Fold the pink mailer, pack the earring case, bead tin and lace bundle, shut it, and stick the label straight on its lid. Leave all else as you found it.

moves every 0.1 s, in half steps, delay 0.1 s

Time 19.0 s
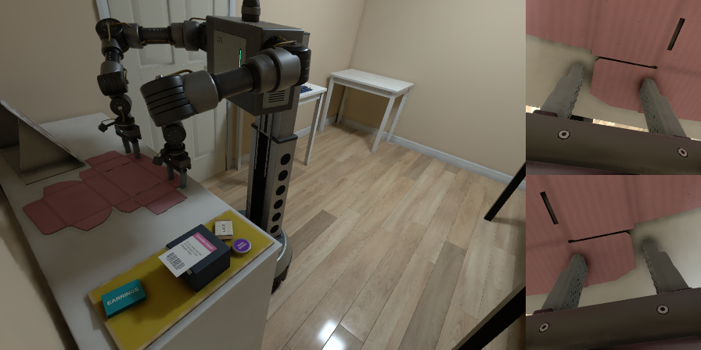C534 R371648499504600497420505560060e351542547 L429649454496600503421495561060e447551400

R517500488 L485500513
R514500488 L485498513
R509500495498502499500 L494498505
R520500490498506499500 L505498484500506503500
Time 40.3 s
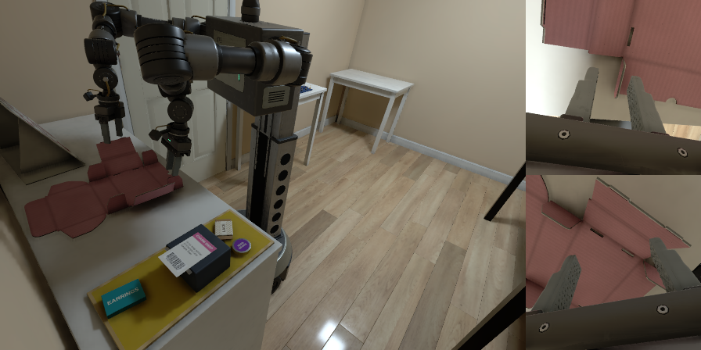C534 R368618474495599487512514598074e354527536 L431627442480597484434499575032e444526403

R513506464490582503500 L491556505
R520514452489580504500 L488552493
R531532438487556507500 L492532491
R539552429484528511500
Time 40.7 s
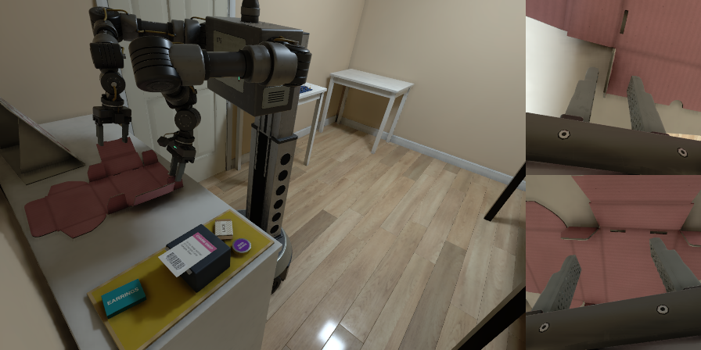C534 R372620465484597484568523570074e358533524 L430639445477595479433500574032e438537411

R538570438486508512500e534552433
R530582455490500510500
R516578472495500506500
R506568489498500503500 L500502500
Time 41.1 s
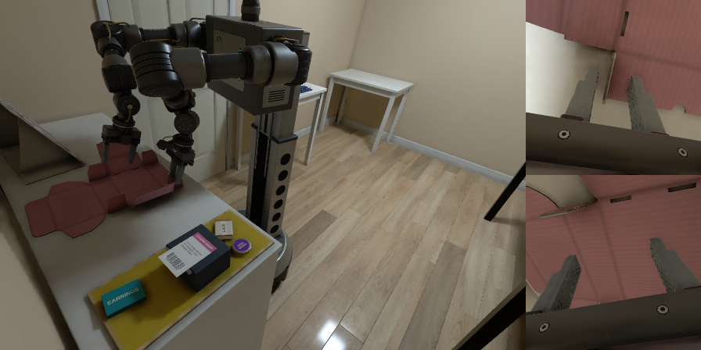C534 R378633454476595478571533563074e364542514 L429639445477595479433500574032e439537411

R500540500
hold
R499500502
hold
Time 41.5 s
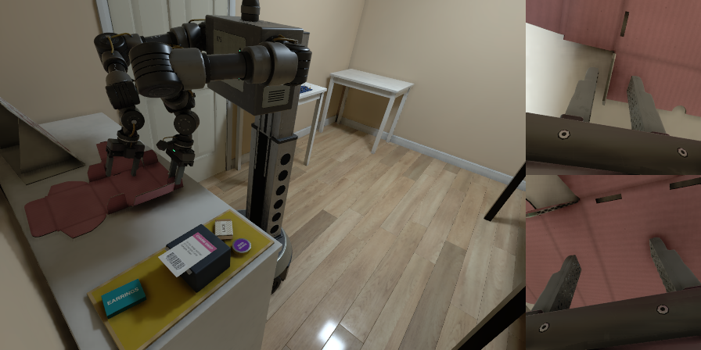C534 R379642453475594477570534562074e365549513 L429640445477595479433500574032e438537411

hold
hold
L498500499
R497500500
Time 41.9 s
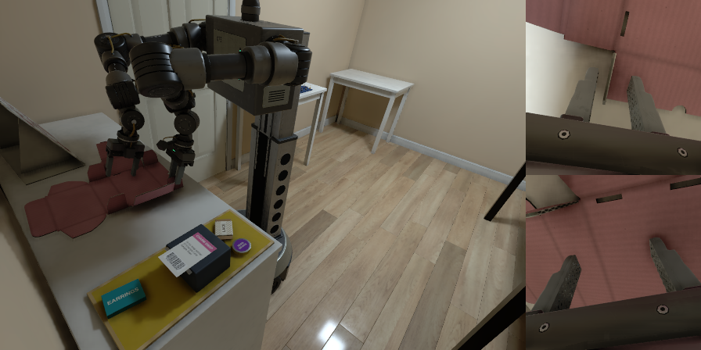C534 R379643452475594477570534562074e365549513 L429640445477595479433500574032e438537411

hold
R500500500
hold
hold
L500500500500500500495
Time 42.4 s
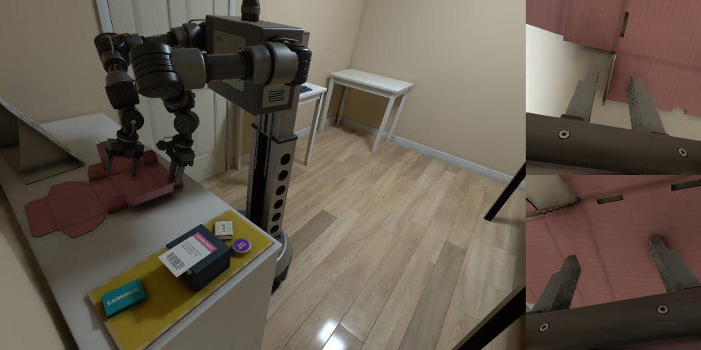C534 R379643452475594477570534562074e365549513 L429640445477595479433500574032e439537411

hold
L500500500500500500495
L500500500500500500495
L500500500500500500495
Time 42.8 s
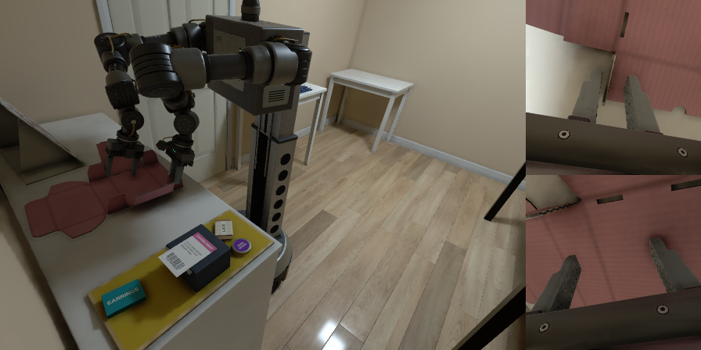C534 R379643452475594477570534562074e365549513 L429640445477595479433500574022e439537411

L502500501500500500495
L502500501500500500495
L500500500500500500495
L500498500500500500495
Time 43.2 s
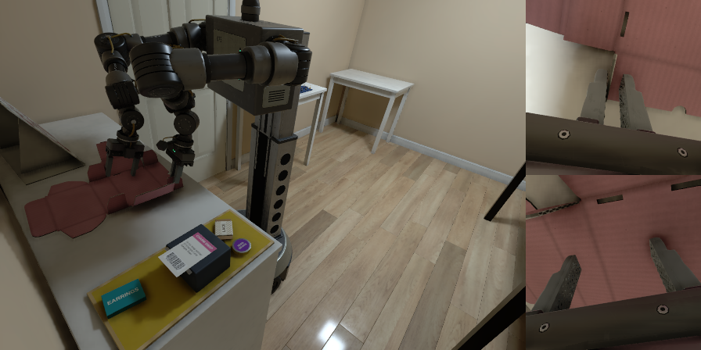C534 R379643452475594477570534562074e365549513 L429640445477595479433500574012e439538411

L500498500500500500497
L500500500500500500497
hold
L500500500500500500497
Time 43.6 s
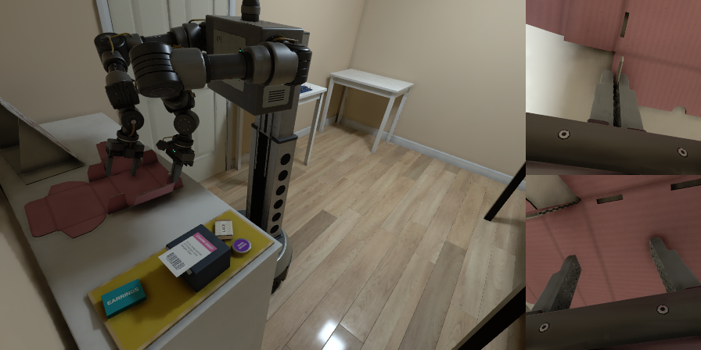C534 R379643452475594477570534562074e365549513 L429640445477595479433500574003e439537411

hold
R500506500
R500520500 L500500500500500500505
R500524500 L498498499504500495500
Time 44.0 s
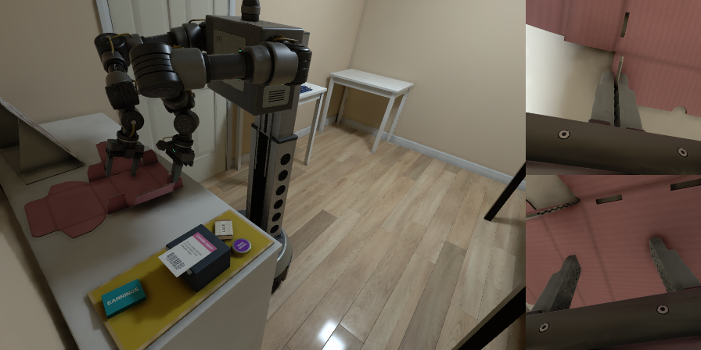C534 R379644452475594477570534562074e366550513 L429640445477595479433500574002e439537411

R500514500 L496496495514500485500
R500512500 L493494492522498474500
L490492490526498472500
L489492489525500471500
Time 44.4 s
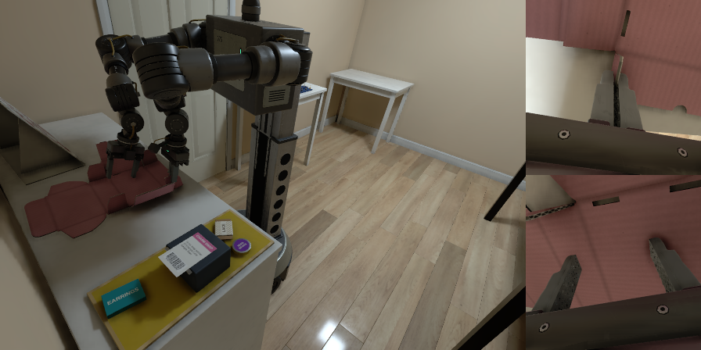C534 R379645452475594477570534563074e366551513 L428639444490599490433501574002e444536403

L487494490524500473500
R500510500499498502500 L487496490526498472500
L486496489526498472500
L485498486525498474500
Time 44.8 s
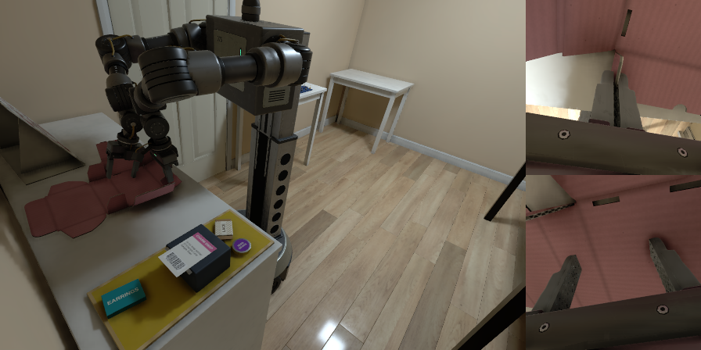C534 R379645452475594477570534563074e366551513 L426637442511599509433500575002e450536395

L486502489522498474500
L486504489521498476500
L486506489520500477500
L486508489519500479500
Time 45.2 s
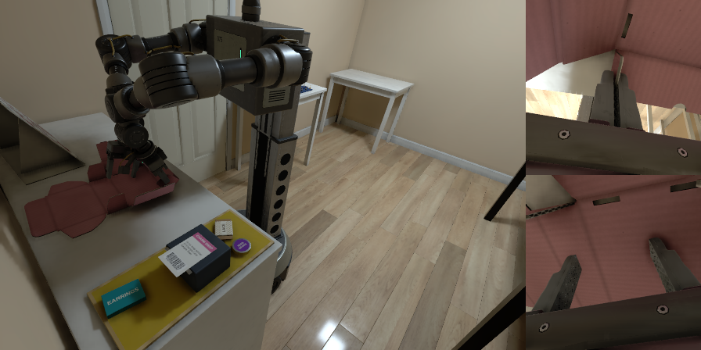C534 R379645452475594477570534563074e366551513 L424637440530592527433500575002e449539396

L486512489515500481500
L484516488510498487500
L479520484504498495500
L477526480
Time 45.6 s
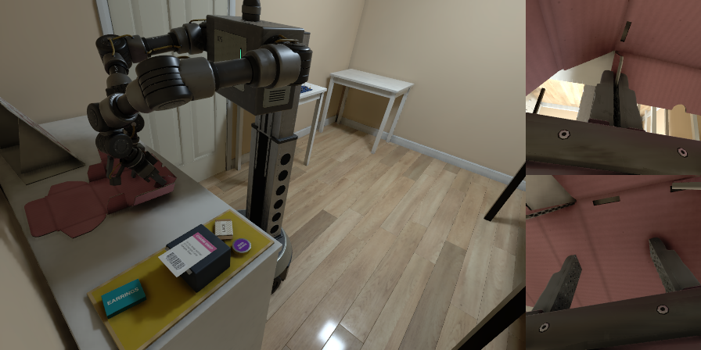C534 R379645452475594477570534563073e366551513 L422637438541583537433500574003e445542402

L476528482
L478530483
L481532485
L483534487
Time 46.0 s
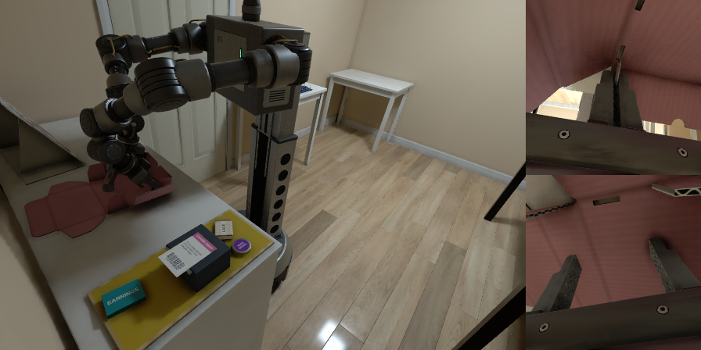C534 R379645452475594477570534563073e366551513 L418640435542583538433500574003e442545407

L486534489
R499502502 L488530493
R499480502 L492522497
R499450502
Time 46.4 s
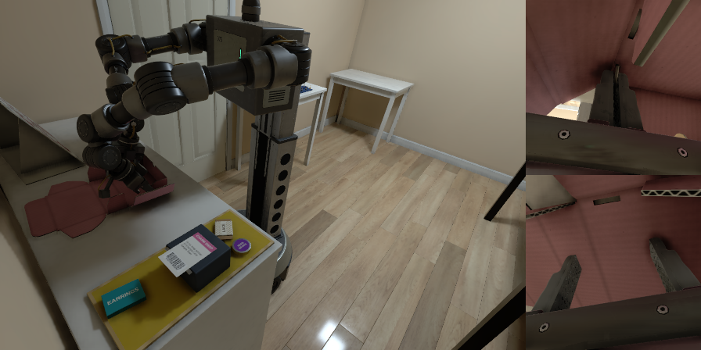C534 R379644452475594477570534563074e366551513 L415644432542583537433500574003e439548411

R499418502e492438501
R497414518e485430513
R492436552
R488466574
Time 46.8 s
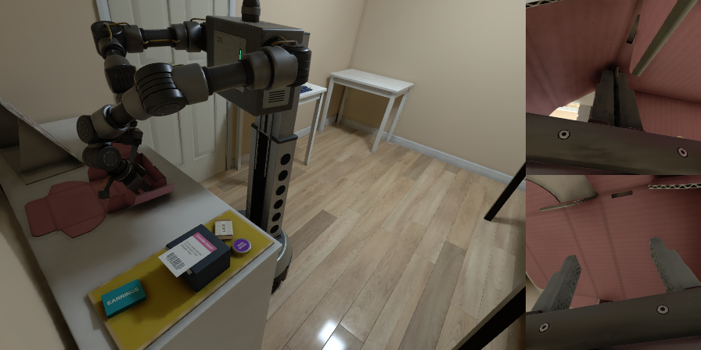C534 R378628457474594477570535563074e362538517 L415645432541583537433500574002e440548411

R488496574
R491520554
R496534525
R499532504
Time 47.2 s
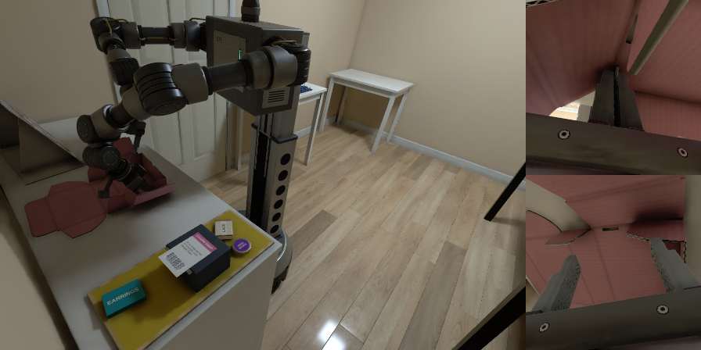C534 R376630469475594477570535563074e357540526 L415645432541583537433500574002e440548411

hold
R500516500
hold
hold
L500506500497500500512
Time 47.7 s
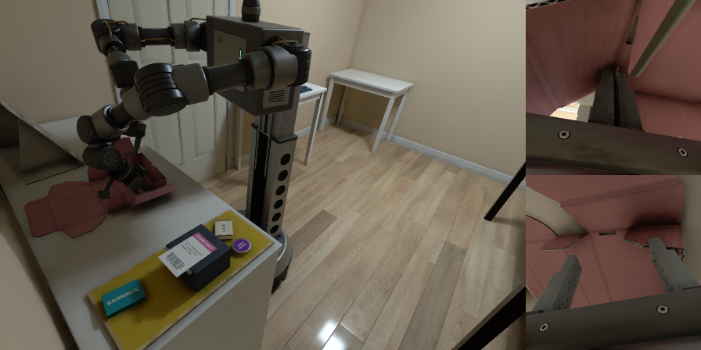C534 R376630469475594477570534563073e357540526 L415645432541583537433500574002e440549411

hold
L498504499
L496496495
L489480489
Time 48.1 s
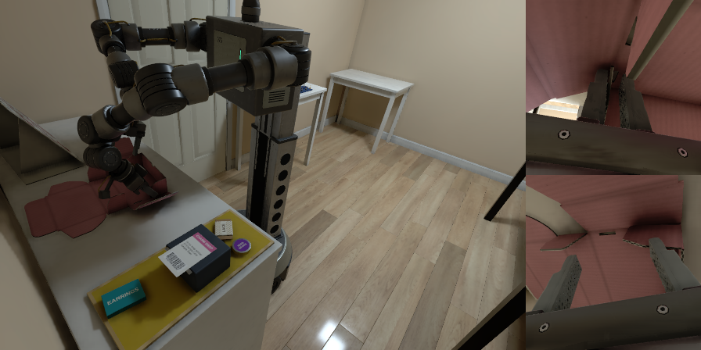C534 R376630469475594477570534563073e357540526 L415645432541584537433500574014e440549411

L481464485
L473450479
L473446476
L481464483
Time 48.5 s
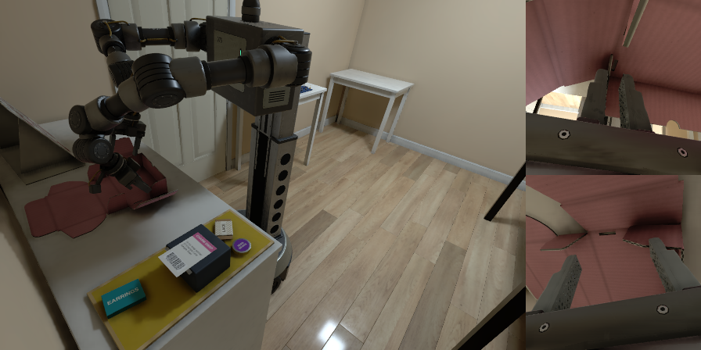C534 R376630469475594477570534563073e357540526 L410635428540584536433500574014e437542414

hold
hold
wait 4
L497502500
hold
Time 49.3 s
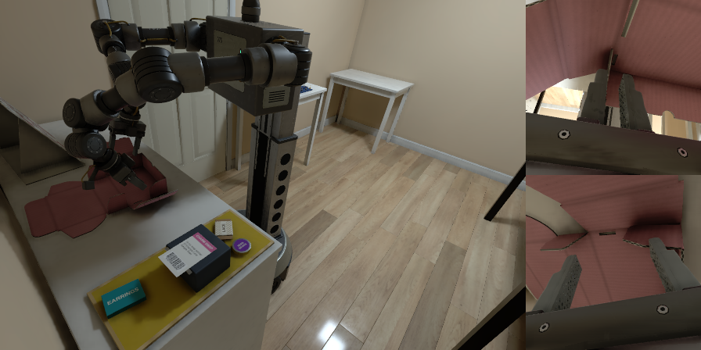C534 R376630469475594477570534563073e357540526 L410634427541584536433500574014e437541415

hold
hold
L483484482486500515518
R498514499 L463466463473500532500e536434440
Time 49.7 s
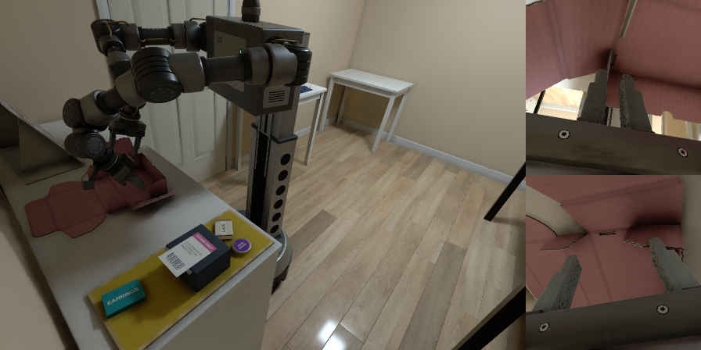C534 R376630469475594477570534563073e357540526 L409634427541584536433500574014e437541415

L435464440463502545500
L421482429460502545500
L434516444473500532500
L458546465484500518500
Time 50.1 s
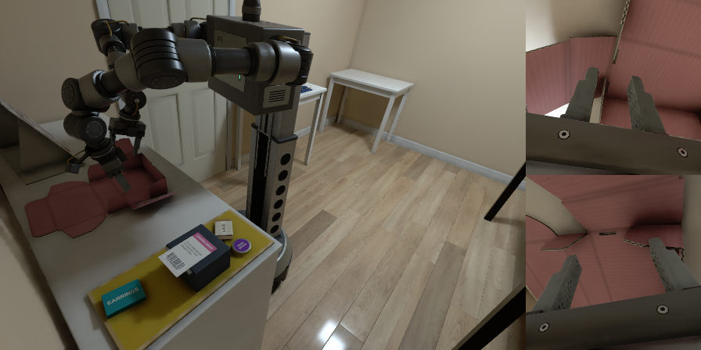C534 R376630469475594477570534563073e357540526 L396628415513599511434500575032e443530405

L483562487e498554503
L496556499e496556505
L502534501e500532503
L500510500
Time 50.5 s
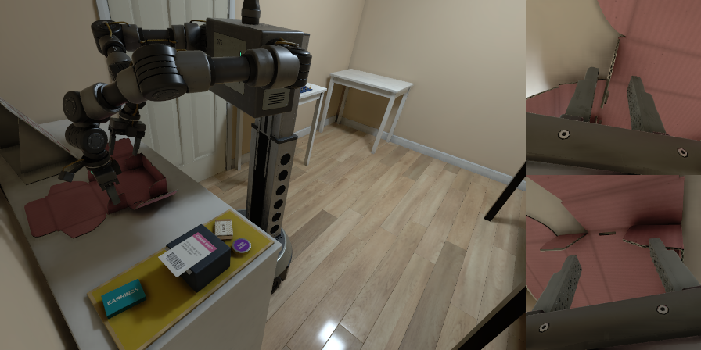C534 R376630469475594478570533563073e357540526 L393639413508599507434500575032e442539406

hold
R500514500
hold
hold
L497502500500500500495
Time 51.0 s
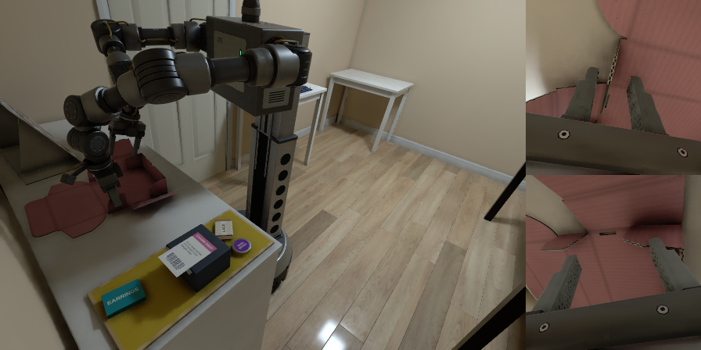C534 R376630469475594477570534563073e357540526 L393640413508599507434500575032e442539406

hold
L500502500500500500495
L500500500500500500495
hold
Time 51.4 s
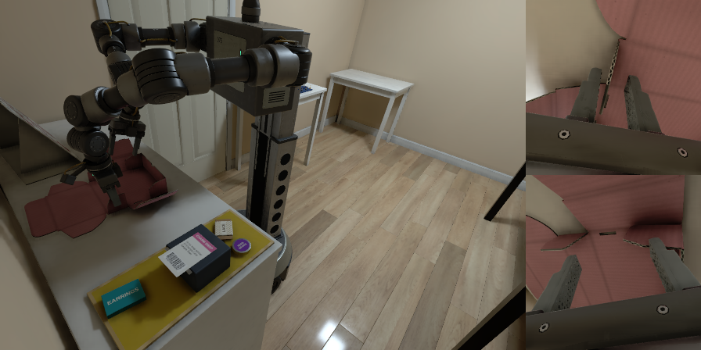C534 R376630469475594477570534563073e357540526 L393640413508599507434500575026e442540406

L498500499500500500495
hold
L498502499500500500495
hold
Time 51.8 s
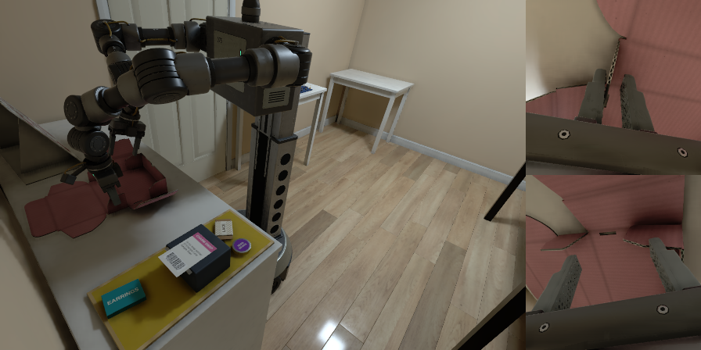C534 R376630469475594477570534563073e357540526 L393640413508599507434500575012e442539406

L498502499500500500496
hold
L500500500500500500497
hold
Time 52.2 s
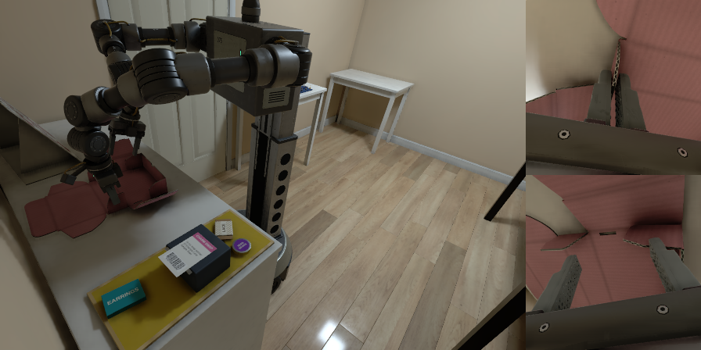C534 R376630469475594477570534563073e357540526 L393640413508599507434500575006e442540406

hold
hold
hold
L500500503495500506500
L502496504485500516500
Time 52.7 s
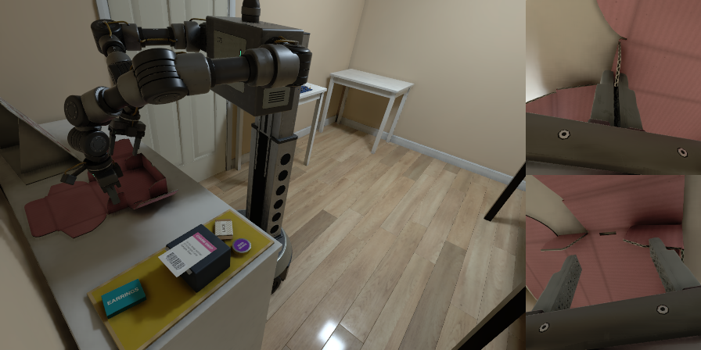C534 R376630469475594477570534563073e357540526 L393640413506600505433500575002e443539405

L505494506479500524500
L508492509476500527500
L510494510475502529500
L510496510475502529500
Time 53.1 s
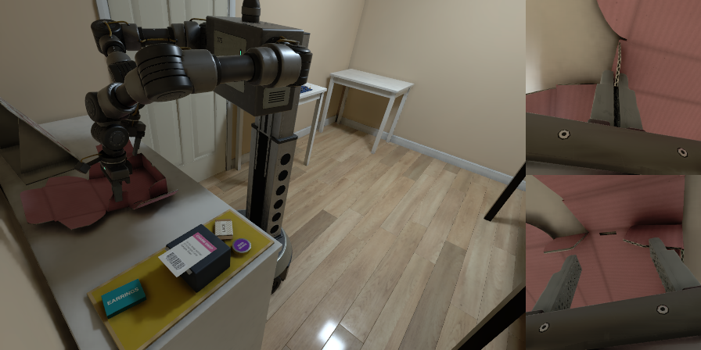C534 R376630469475594477570534563073e357540526 L395638414490599490433501574002e447536399

R500514500 L510498510477502530500
L511500511476502527500
L510502513478502526500
L510504513478502526500
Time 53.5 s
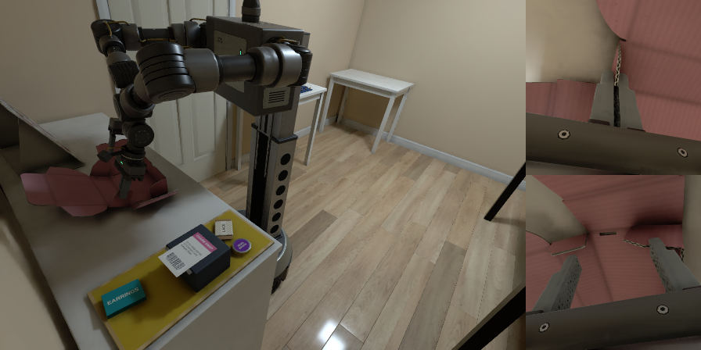C534 R376630469475594477570534563073e357540526 L397637416469591472433500574002e448535398

L510508513479502524500e485534516
L510512513481502521500e485542519
L512516514486502515500e486540522
L517520518e488526516
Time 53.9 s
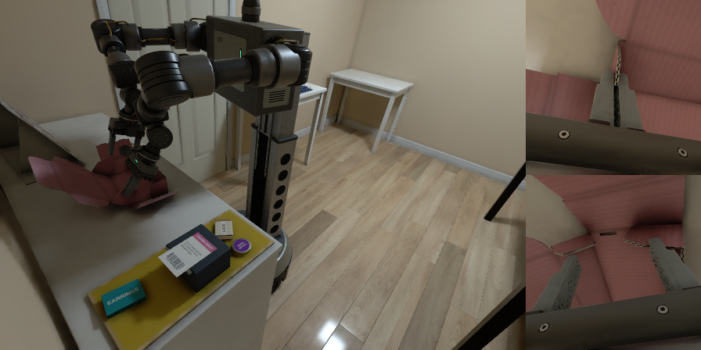C534 R376630469475594477570534563073e357540526 L399637418454578458433500574002e445540402

L518526522
L522530524
L522532524
L518532522e494516511
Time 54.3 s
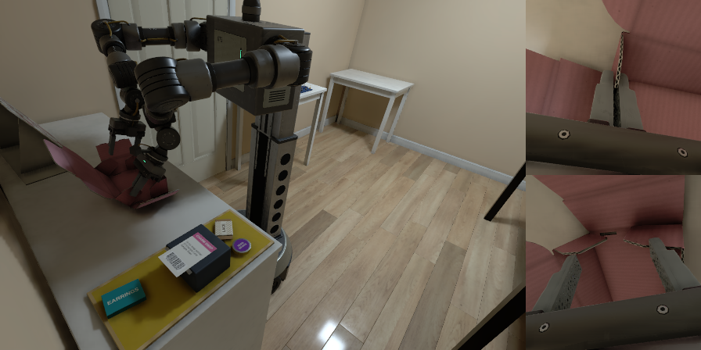C534 R376630469475594477570534563073e357540526 L403638421451575456433500574003e442544406

L517532518e494510511
L515534517e497516510
R498518499504502495500 L513532515e500518503
R497522498514502485500 L510532513e502518501
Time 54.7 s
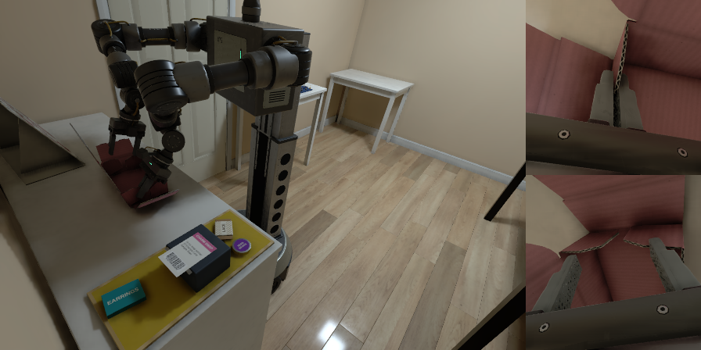C534 R376630469475594478570533563073e357540526 L406642424452576456433500574003e440546409

R497526498520502477500 L507526511
R497526498521502476500
R498526496518500476500
R498526496516500479500
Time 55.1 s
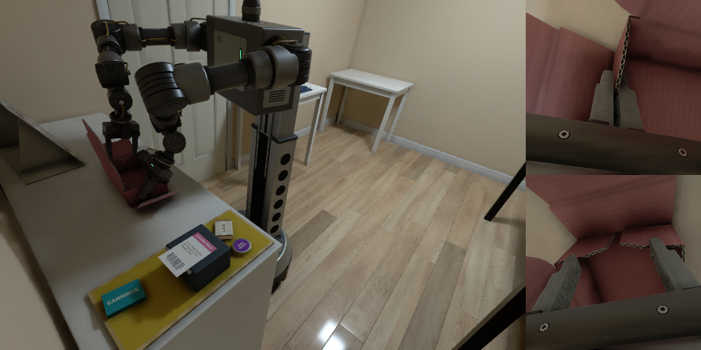C534 R376633469491599493574512566074e358540524 L407644425453577458433500575002e441547409

R498524496511500486500
R498520499505502494500
hold
hold
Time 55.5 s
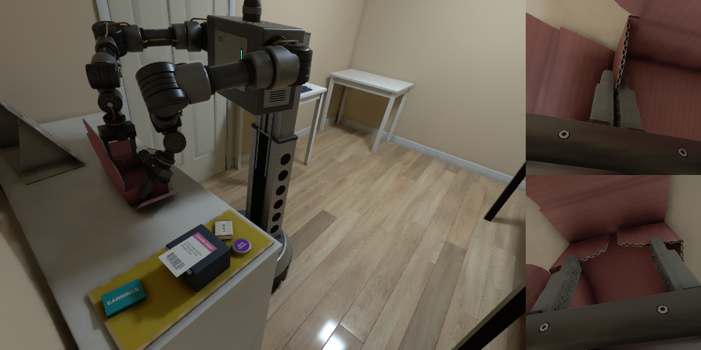C534 R376633468499600499575501566074e360541522 L407644425453577457433500574002e440548409

R497520500 L500518503501502498512
L502516504
L504514505
L505510506
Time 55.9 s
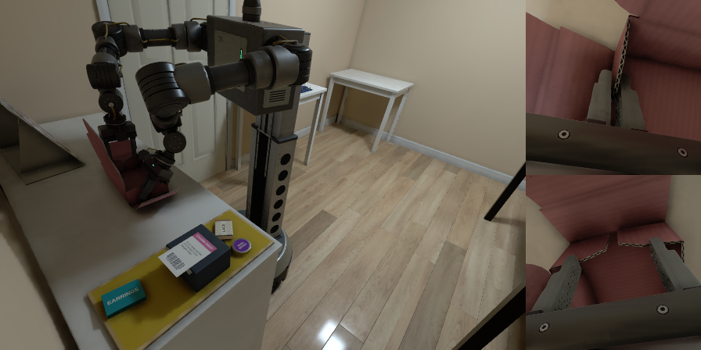C534 R376633468499600498575502566074e359541522 L407644426453578459433500575014e441548409

L509494507
L521478516e477474536
L527458524e465446559
L528450526e459430572
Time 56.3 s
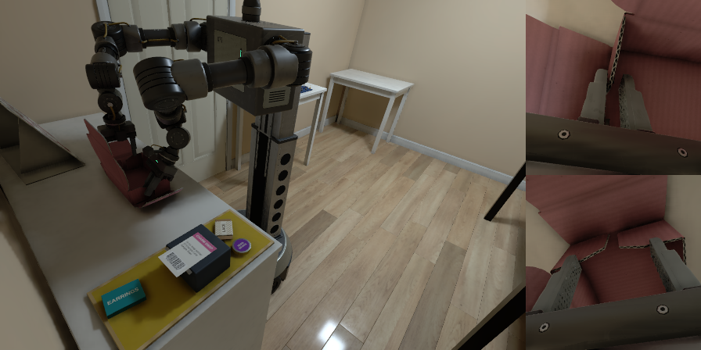C534 R376633468499600499575501566074e359541522 L411640428453578459434499575014e439545412

Re504506495 L516468515e475452552
L504490501
hold
hold
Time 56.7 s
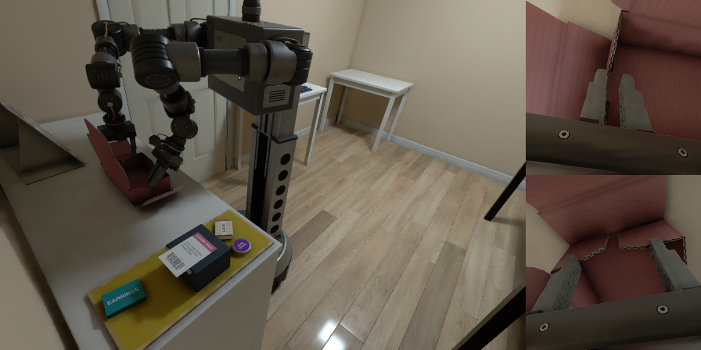C534 R376633468499600499575501566074e360541521 L414634432453578458434500575014e434536421

hold
hold
hold
L494502498500500500500
hold
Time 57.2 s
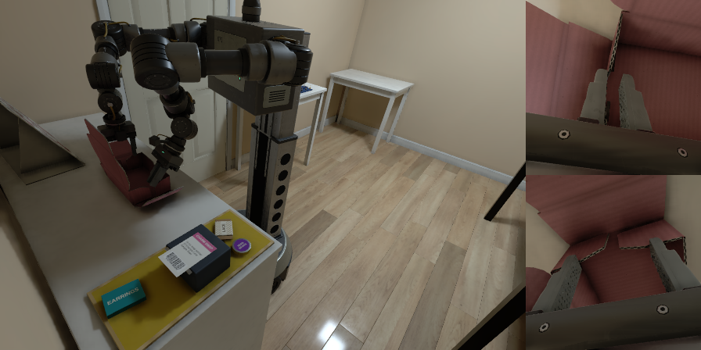C534 R376633468499600499575501566074e360541522 L414635431453578458434500575014e433536422

hold
hold
R498520499502500497495 L512482491509496489518
L529460479521492476500
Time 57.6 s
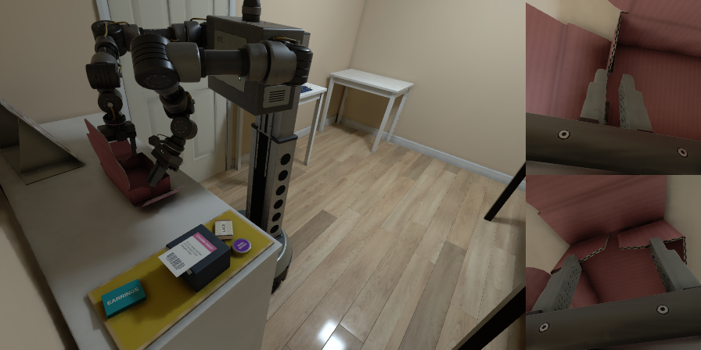C534 R376633468499600499575501566074e360541521 L415633431455580459433500574017e434534419

L550448458531490460500
R497518498503500500495 L566452437536490450500
L576466422537492443500
R498516499501500498496 L576488412534496443500
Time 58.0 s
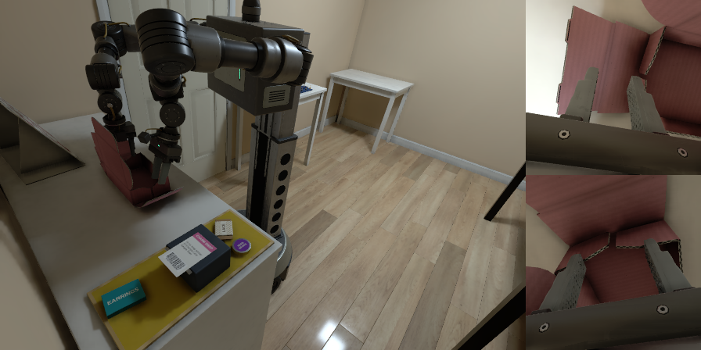C534 R376634468499600499575501566063e360541521 L428623419487596477429507570032e455519392

L564520413526496457500
L548552428516498472500e556550447
L517574468e514570478
L489574504500500500500
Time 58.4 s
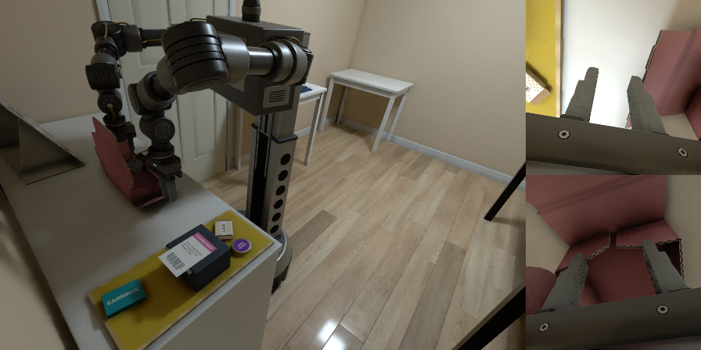C534 R376634468499600499575501566059e360541521 L438630406509599490430513570032e467523381

L467536530493500515500
L454494543488502526500
L451468548485504536500
L453460547484504541500
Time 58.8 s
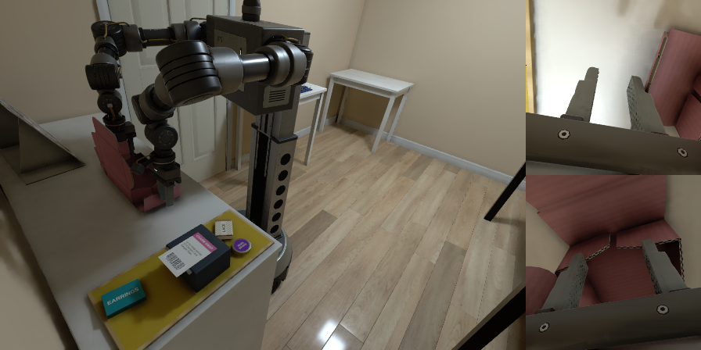C534 R376634468500600499575501566059e360541521 L431634413493598483429507570032e462530384

L455460546482502537500
L449466549482502529500e434476565
L446476554486504522500e429472579
L447482552490502513500e438474576
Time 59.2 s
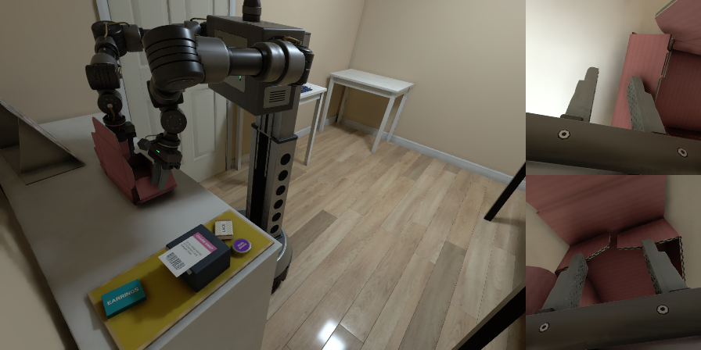C534 R376634468500600499575501566059e360541521 L421626423472592471429500570032e450525396

L449492549
L452506546
R497514500 L465530529499502502500
L480552510498502503500
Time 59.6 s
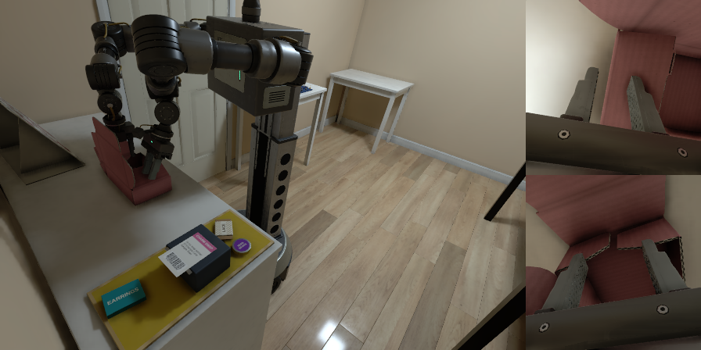C534 R376634468500600499575501566059e360541521 L412627431470590469429500570032e442526407

L485562491495500506500
L482562478490500510500
L481560473489500511500e497562508
L484552475489500511500e498556506
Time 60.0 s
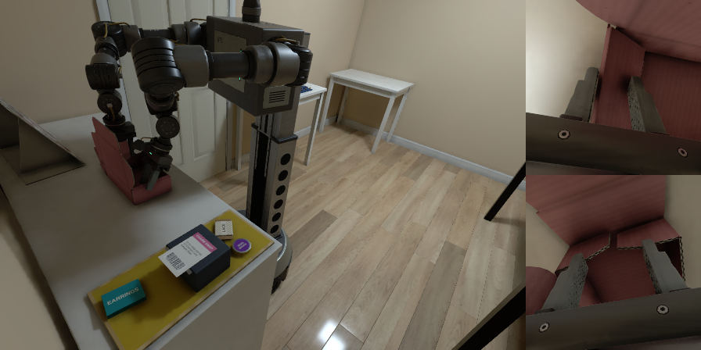C534 R376634468500600499575501566059e360541521 L410638430465587465429500571032e440535408

L491532483492500507500e501538506
Le500516503
hold
hold
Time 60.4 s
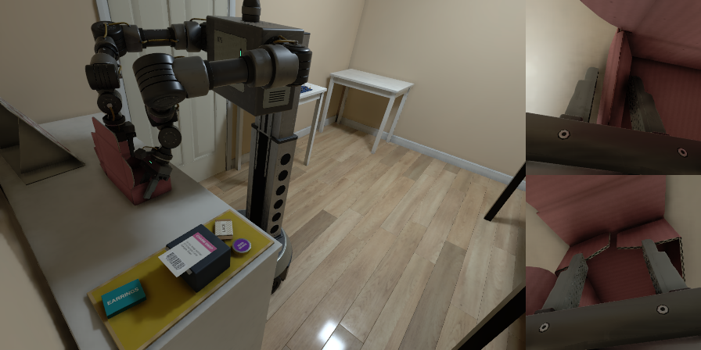C534 R376634468500600499575501566059e360541521 L408643427461584462429500571032e440543409

L498500496500500500475
hold
hold
hold
L500502497
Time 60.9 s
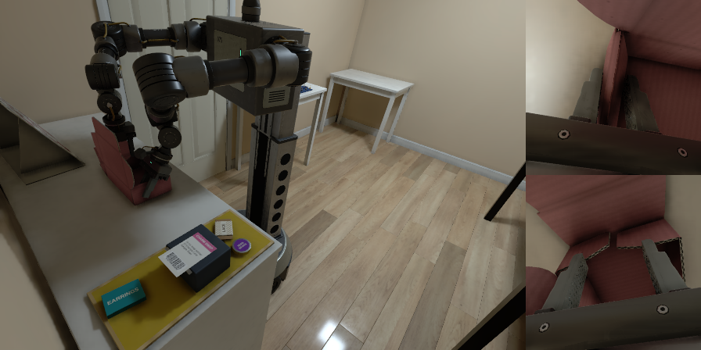C534 R376634468500600499575501566059e360541521 L408643427461584462429500571019e440543409

L496506502
L496512502
L496520502499502502497
L495528504495502504500
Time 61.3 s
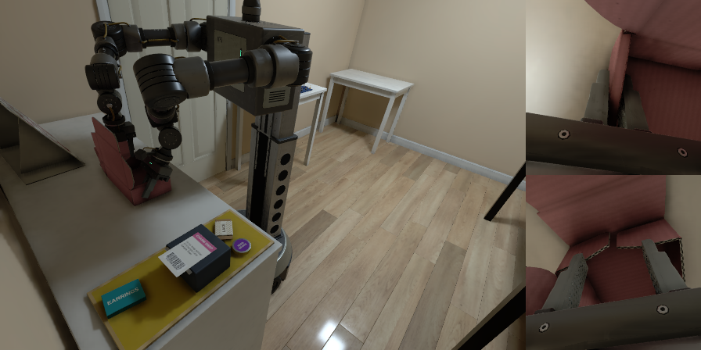C534 R376634468500600499575501566059e360541521 L408643426461584461429500570010e440543409

R499514502 L493536502494502505500
L492538504496502505500
L492538504498502506500
hold
